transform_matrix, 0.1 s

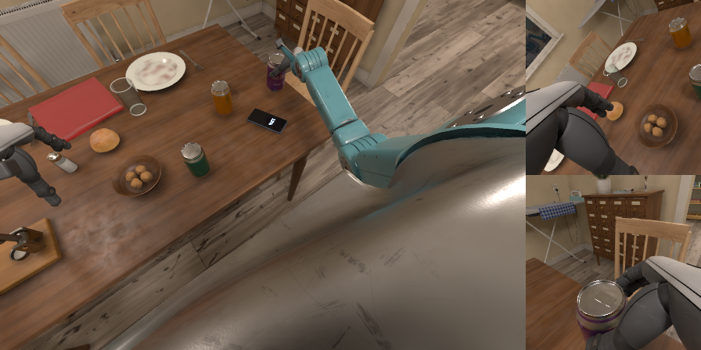R 607 -487 157, 67 24 -71, 33 -94 -1, 60, tips 15 8 125, 22 83 126, 4 82 125. L 480 140 298, 0 0 -100, -94 34 0, 96, tips 15 12 123, 21 -106 124, 4 -106 125. Camera 102 -39 646, 38 -28 -88, -60 -80 0
right matrix: 0.668 0.331 0.666 0.607 0.227 -0.944 0.240 -0.487 0.708 -0.009 -0.706 0.157; gripper: 0.060; thumb: 0.015 0.008 0.125; index: 0.022 0.083 0.126; middle: 0.004 0.082 0.125
left matrix: -0.340 -0.940 -0.003 0.480 -0.940 0.340 0.000 0.140 0.000 0.003 -1.000 0.298; gripper: 0.096; thumb: 0.015 0.012 0.123; index: 0.021 -0.106 0.124; middle: 0.004 -0.106 0.125

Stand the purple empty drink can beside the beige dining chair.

right matrix: 0.682 0.262 0.682 0.614 0.184 -0.965 0.187 -0.516 0.708 -0.002 -0.707 0.139; gripper: 0.045; thumb: 0.016 0.019 0.124; index: 0.021 0.076 0.125; middle: 0.004 0.078 0.124
left matrix: -0.340 -0.940 -0.003 0.480 -0.940 0.340 0.000 0.140 0.001 0.003 -1.000 0.298
